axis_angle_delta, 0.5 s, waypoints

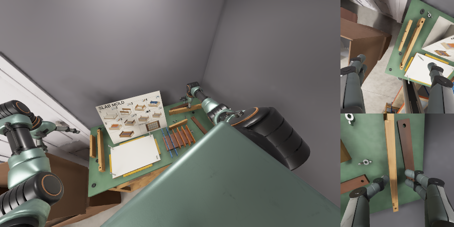R 526 -569 942, 19 -9 -98, 90 -38 21, 32, tips 0 -26 146, 12 24 147, -12 24 147. L 658 237 1130, 0 0 -100, 0 -100 0, 126, tips 0 75 145, 12 -74 147, -12 -74 147. Base. Camera 115 -48 1686, 46 -38 -80, -63 -77 0

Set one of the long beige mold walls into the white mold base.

right position: -0.2 0.3 -4.2; rotation: -0.33 -0.41 -0.85 0.5; gripper: 3.2; thumb: 0.0 0.0 0.0; index: 0.0 0.0 0.0; middle: 0.0 0.0 0.0
left position: -0.1 -0.1 0.1; rotation: -0.59 -0.79 -0.16 0.1
base: 0.0 0.0 0.0
